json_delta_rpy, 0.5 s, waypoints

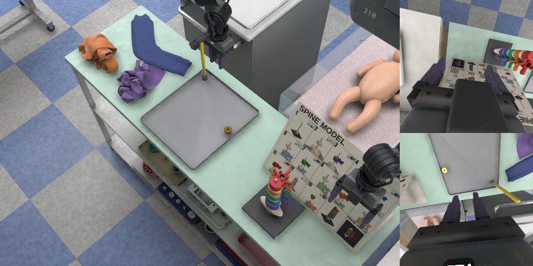R 270 -452 278, 4 0 -100, 0 -100 0, 32. L 393 181 292, 29 0 -96, 0 -100 0, 94. Base. Camera 949 312 1504, -31 -42 -85, -73 68 -7

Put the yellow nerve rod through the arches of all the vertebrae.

{"right": {"position": {"x": -50.3, "y": -143.8, "z": -4.4}, "rotation": {"roll": -0.2, "pitch": 1.9, "yaw": 0.0}}, "left": {"position": {"x": 0.4, "y": 0.1, "z": 0.2}, "rotation": {"roll": 0.1, "pitch": 0.0, "yaw": 0.0}}, "base": {"forward": -0.1, "left": -0.1, "turn_left": 0.0}}
